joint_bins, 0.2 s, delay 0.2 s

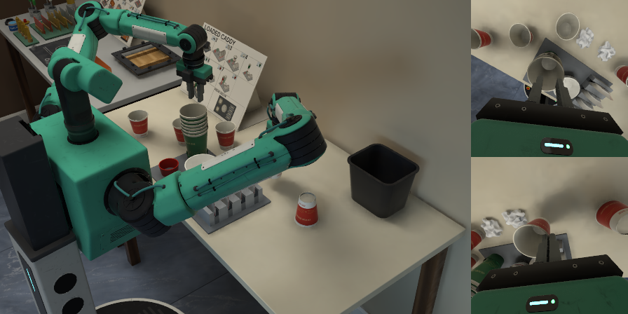R joints 121 34 -125 100 -63 64 63, 597 -161 135, 2 13 -99, -17 -98 -13, 2. L joints 124 36 -105 108 115 -92 86, 511 145 265, 1 8 -100, 30 -95 -7, 26. Torso joints 534. Camera -394 -1207 1191, 50 64 -59, 77 -64 -5

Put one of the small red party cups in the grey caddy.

141 127 136 118 141 148 124 0 122 156 122 137 116 136 123 73 129
